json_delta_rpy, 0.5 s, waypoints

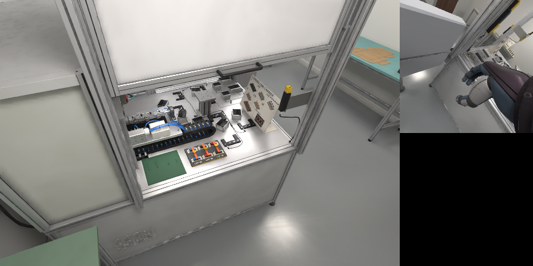R 290 -499 209, 1 0 -100, 33 -94 1, 32, tips 12 17 104, 20 62 105, 5 62 105, -8 33 56, -18 33 50. Base. Camera -736 -2734 1252, 30 66 -69, 91 -41 0

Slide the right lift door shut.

{"arm": {"position": {"x": -0.9, "y": 0.3, "z": 0.5}, "rotation": {"roll": -0.1, "pitch": -0.1, "yaw": 0.0}, "thumb": {"thumb_x": 0.1, "thumb_y": -0.1, "thumb_z": 0.0}, "index": {"index_x": 0.0, "index_y": -0.1, "index_z": 0.0}, "middle": {"middle_x": -0.3, "middle_y": 0.3, "middle_z": 0.1}, "ring": {"ring_x": 0.0, "ring_y": 0.1, "ring_z": -0.6}, "little": {"little_x": 0.3, "little_y": -0.2, "little_z": -0.6}}, "base": {"forward": 11.7, "left": -55.8, "turn_left": -14.9}}
